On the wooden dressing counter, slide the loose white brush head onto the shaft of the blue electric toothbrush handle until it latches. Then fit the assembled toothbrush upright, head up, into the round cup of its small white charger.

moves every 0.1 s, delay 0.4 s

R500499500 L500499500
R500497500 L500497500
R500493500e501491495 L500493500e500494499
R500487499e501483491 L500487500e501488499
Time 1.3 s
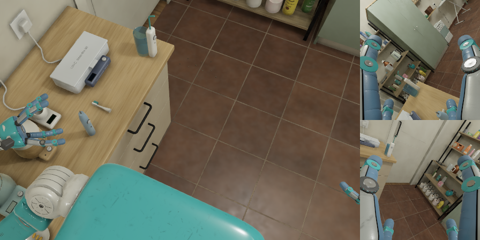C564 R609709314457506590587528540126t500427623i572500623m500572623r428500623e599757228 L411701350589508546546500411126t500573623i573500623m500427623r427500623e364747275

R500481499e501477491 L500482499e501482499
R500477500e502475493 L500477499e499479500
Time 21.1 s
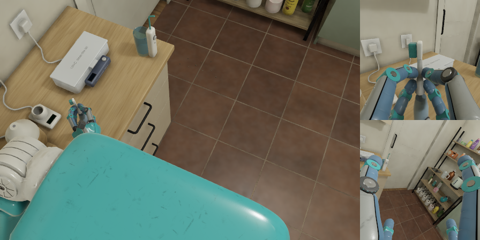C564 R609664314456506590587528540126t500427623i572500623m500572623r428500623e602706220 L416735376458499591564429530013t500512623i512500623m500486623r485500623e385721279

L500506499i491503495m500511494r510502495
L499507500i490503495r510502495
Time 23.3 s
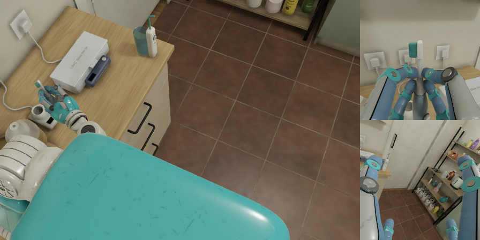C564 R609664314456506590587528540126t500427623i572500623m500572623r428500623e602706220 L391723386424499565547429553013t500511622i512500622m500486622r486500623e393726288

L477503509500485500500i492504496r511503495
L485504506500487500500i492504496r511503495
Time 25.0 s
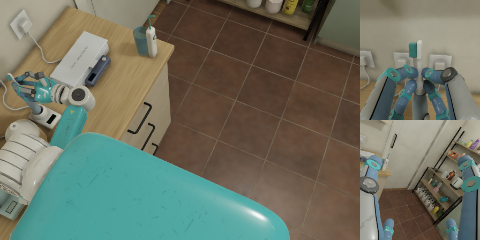C564 R609664314456506590587528540126t500427623i572500623m500572623r428500623e602706220 L369727394403499526519430569013t500511623i512500622m500486622r485500623e400730311

L500505499i492504496r511504495
L500504500i492504496r511504495
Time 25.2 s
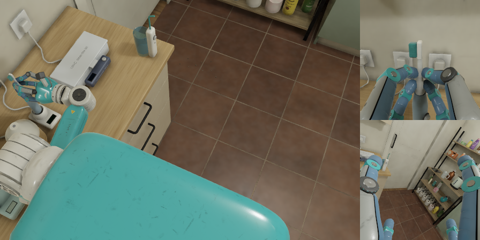C564 R609664314456506590587528540126t500427623i572500623m500572623r428500623e602706220 L369728395403499526519430569013t500511623i512500622m500486622r485500623e400730311

L500504500i492504496r511504495
L500505500i492504496r511504495
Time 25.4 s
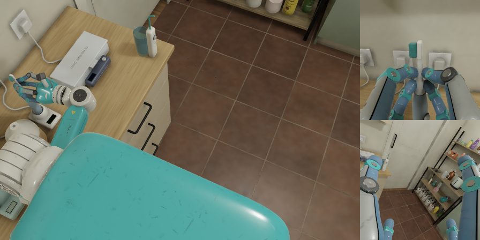C564 R609664314456506590587528540126t500427623i572500623m500572623r428500623e602706220 L369729395403499526519430569013t500511623i512500622m500486622r485500623e401730311

L500505499i492504496r511504495
L500504499i492504496r511504494
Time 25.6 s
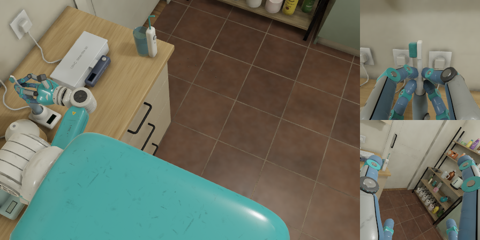C564 R609664314456506590587528540126t500427623i572500623m500572623r428500623e602706220 L369730395403499526519430569013t500511623i512500622m500486622r486500623e401730311

L499505499i492504496r511504494
L499504500i492504496r511504495
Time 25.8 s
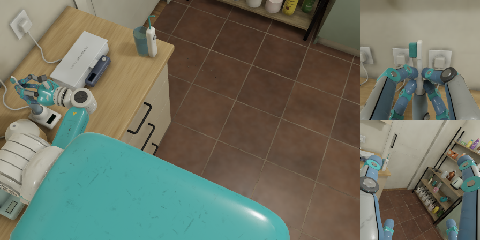C564 R609664314456506590587528540126t500427623i572500623m500572623r428500623e602706220 L369731395403499526519430569013t500511623i512500622m500486622r485500623e401730311

L500501500i492504496r511504495
L500499500t500493496i492504496r510504495
